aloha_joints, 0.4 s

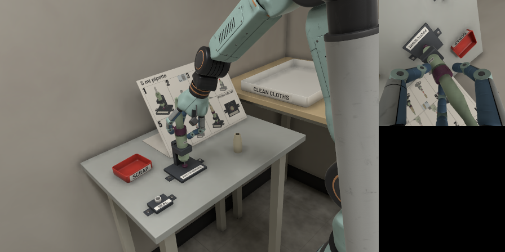R joints 10 1 118 29 24 -45, 488 -38 918, 48 9 -87, 85 18 49, 49, tips 0 -33 147, 28 16 147, -28 17 147. Torso joints 132. Base. Camera -106 541 1351, 62 -64 -46, -75 -65 -10
[0.167, 0.022, 2.055, 0.510, 0.424, -0.778, 0.35, 0.000, -0.033, 0.147, 0.028, 0.016, 0.147, -0.028, 0.017, 0.147, 0.132, 0.000, 0.000, 0.000]

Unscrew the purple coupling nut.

[0.022, 0.010, 2.071, -0.271, 0.359, 0.420, 0.34, 0.000, -0.033, 0.147, 0.028, 0.016, 0.146, -0.028, 0.016, 0.147, 0.132, 0.000, 0.000, 0.000]
